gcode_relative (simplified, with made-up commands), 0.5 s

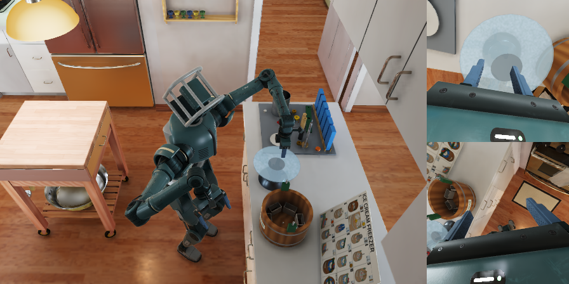R 390 -380 372, 42 0 -91, -32 -94 -15, 110. L 445 220 197, 5 -2 -100, 50 -86 4, 54. Base. Camera 719 -960 1507, -35 59 -73, 86 51 0

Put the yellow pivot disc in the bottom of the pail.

T2 G91 G1 X-16.9 Y116.9 Z-2.2 A-1.8 B0.3 C31.3 S54.1
